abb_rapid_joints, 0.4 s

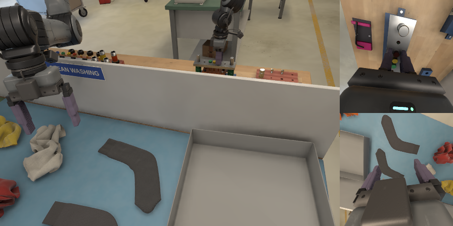R joints 25 -2 -1 92 -6 -103 7, 598 -221 386, 24 0 -97, 0 -100 0, 94. L joints -31 76 -59 115 2 -37 -37, 20 373 130, 1 -1 -100, 88 -48 1, 24. Torso joints 785. Base. Camera 1017 15 727, -75 6 -66, 16 98 -9
T_ROB_R: MoveAbsJ [25.0,-1.5,-1.1,91.7,-5.9,-102.8,7.0], vmax, fine, tool0;
T_ROB_R: g_MoveTo 94.0;
T_ROB_L: MoveAbsJ [-31.2,75.6,-59.1,115.2,1.9,-36.9,-37.4], vmax, fine, tool0;
T_ROB_L: g_MoveTo 24.4;
Set_torso [784.7];
Set_base [0.0,0.0,0.0];

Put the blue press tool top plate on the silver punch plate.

T_ROB_R: MoveAbsJ [25.0,-1.5,-1.0,91.8,-5.9,-102.8,7.0], vmax, fine, tool0;
T_ROB_L: MoveAbsJ [-31.1,76.4,-58.8,122.8,1.5,-43.8,-36.8], vmax, fine, tool0;
T_ROB_L: g_MoveTo 64.4;
Set_base [0.1,0.1,0.0];
